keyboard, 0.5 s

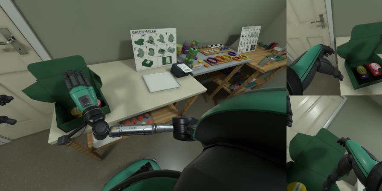R -267 319 291, -56 42 72, -24 -91 34, 96, tips 14 -31 112, 22 124 112, 4 125 113, -13 125 110, -29 119 90. L -433 302 174, 36 81 46, 62 16 -77, 85, tips 15 3 125, 21 -96 126, 4 -98 125, -12 -99 121, -28 -99 105. Base. Head -30 42. Camera 483, 5 75 66, 100 -7 0

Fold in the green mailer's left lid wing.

R> a17 f67 w8 k6 l5 thumb 0 -1 0 ring 0 2 -1 little 0 1 -2 L> a29 f13 w33 k1 e4 l9 x20 thumb 0 -8 0 index 0 8 0 middle 0 7 0 ring 0 11 0 little 0 8 3
